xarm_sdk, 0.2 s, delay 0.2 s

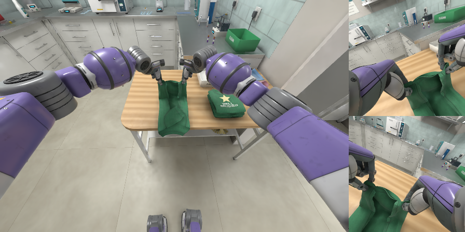R 713 -51 923, 3 24 -97, 100 4 4, 0, tips 16 40 123, 17 55 124, 7 44 64, -10 43 57. L 707 74 922, 5 -24 -97, -100 -3 -4, 0, tips 16 -38 123, 16 -55 125, 6 -45 65, -10 -43 58. Base. Head 0 52. Camera 159 0 1312, 62 0 -78, 0 -100 0
right.set_servo_cartesian([713.5, -51.5, 923.1, 177.6, -13.6, 93.0])
right.set_gripper_position(0)
right.move_thumb(15.9, 40.1, 123.4)
right.move_index(16.9, 55.1, 124.4)
right.move_middle(6.9, 44.2, 64.4)
right.move_ring(-10.0, 42.6, 57.4)
left.set_servo_cartesian([707.3, 74.1, 922.4, -177.7, -14.1, -88.6])
left.set_gripper_position(0)
left.move_thumb(16.0, -38.1, 123.1)
left.move_index(16.3, -54.9, 124.8)
left.move_middle(6.3, -44.6, 65.3)
left.move_ring(-9.9, -42.7, 57.8)
base.move(0.0, 0.0, 0.0)
head.move(-0.1, 51.7)

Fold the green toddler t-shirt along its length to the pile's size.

right.set_servo_cartesian([715.0, -51.3, 922.5, 177.6, -13.6, 93.0])
right.move_thumb(15.2, 41.2, 122.4)
right.move_index(16.6, 52.4, 123.4)
right.move_middle(6.9, 44.8, 63.9)
left.set_servo_cartesian([707.9, 74.1, 921.8, -177.7, -14.1, -88.6])
left.move_thumb(15.9, -41.1, 122.2)
left.move_index(16.5, -51.1, 123.5)
left.move_middle(5.9, -44.6, 64.7)
left.move_ring(-9.9, -42.7, 57.9)
base.move(-0.3, 0.0, 0.0)
